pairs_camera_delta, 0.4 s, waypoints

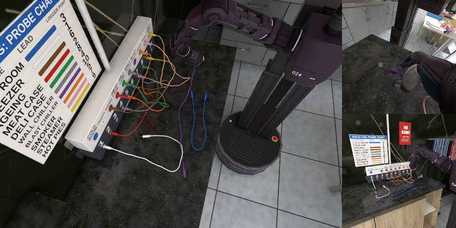R 136 -287 1118, 7 9 99, 96 27 -9, 2, tips 15 28 90, 16 48 92, 5 37 53, -9 36 47, -18 35 43. Base. Camera 903, -3 -50 -87

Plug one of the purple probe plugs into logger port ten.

position x=-31 y=-22 z=+12 rotation rx=-0.7 ry=-15.6 rz=-21.2 grip=-2 thumb thumb_x=+1 thumb_y=+6 thumb_z=-2 index index_x=+1 index_y=-6 index_z=-3 middle middle_x=+0 middle_y=+0 middle_z=+0 ring ring_x=+0 ring_y=+0 ring_z=+0 little little_x=+1 little_y=-1 little_z=+0 | base forward=+0 left=+0 turn_left=+0.0
